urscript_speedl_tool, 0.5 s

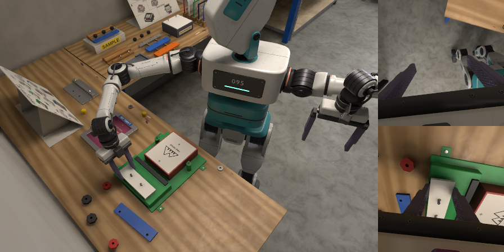R -286 965 600, 18 98 -13, 67 -2 75, 56. L 456 737 568, 0 100 0, -94 0 35, 128. Base. Camera 1026, -2 75 66, 100 2 0

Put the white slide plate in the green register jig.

speedl(in_tool([0.004, -0.001, 0.016, 0.00, 0.00, 0.00]), a=5) # right
rq_move(161) # right
speedl(in_tool([0.000, 0.000, 0.000, 0.00, 0.00, 0.00]), a=5) # left
rq_move(0) # left
set_base([0.000, 0.000, 0.000])
